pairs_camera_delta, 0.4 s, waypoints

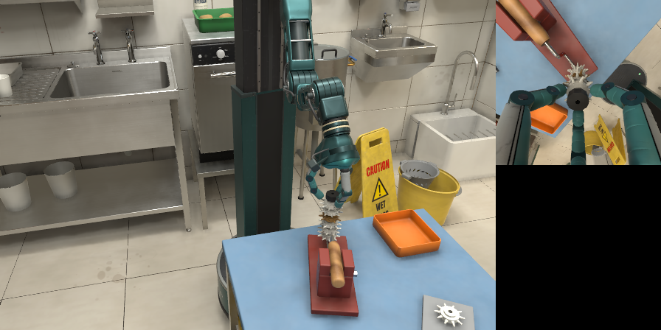R 203 71 990, 2 87 50, -29 -47 83, 41, tips 0 -29 153, 25 14 152, -25 14 152. Base. Camera 1591, -2 -86 -50

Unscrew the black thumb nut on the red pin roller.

position x=-2 y=+3 z=-3 rotation rx=+0.1 ry=-0.1 rz=-0.1 grip=+1 thumb thumb_x=+0 thumb_y=-1 thumb_z=-1 index index_x=+0 index_y=+0 index_z=+0 middle middle_x=+0 middle_y=+0 middle_z=+0 | base forward=+0 left=+0 turn_left=+0.0
